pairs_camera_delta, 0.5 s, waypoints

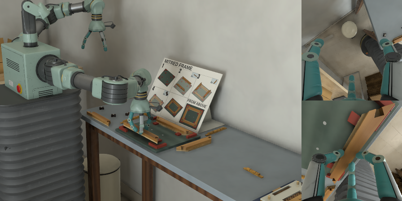R -46 131 1990, -1 95 32, -79 19 -58, 31, tips 0 -30 147, 17 11 145, -18 10 145. L -301 -307 2523, -1 95 32, 61 26 -75, 142, tips 0 82 147, 71 -41 147, -71 -41 147. Base. Camera 816, 1 -95 -32

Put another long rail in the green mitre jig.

R: position x=-1 y=-1 z=+3 rotation rx=+0.0 ry=+0.0 rz=-0.1 grip=-15 thumb thumb_x=+0 thumb_y=+8 thumb_z=-2 index index_x=+0 index_y=-5 index_z=-1 middle middle_x=-1 middle_y=-4 middle_z=-1 | L: position x=+0 y=+0 z=+0 rotation rx=-0.1 ry=+0.0 rz=+0.0 | base forward=+0 left=+0 turn_left=+0.0
